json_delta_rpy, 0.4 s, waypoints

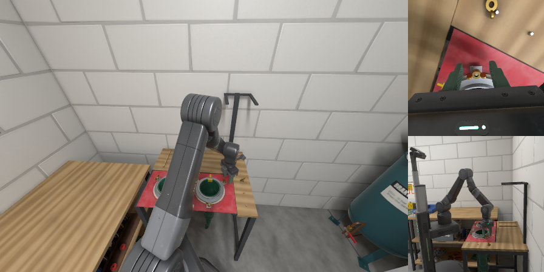R 270 -481 44, 0 0 -100, -99 13 0, 49. Camera -96 -54 728, 68 -47 -56, -57 -82 0

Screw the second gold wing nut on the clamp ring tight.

{"arm": {"position": {"x": -9.2, "y": 5.5, "z": 0.0}, "rotation": {"roll": -0.3, "pitch": 0.3, "yaw": 0.0}, "grip": 0.00}}
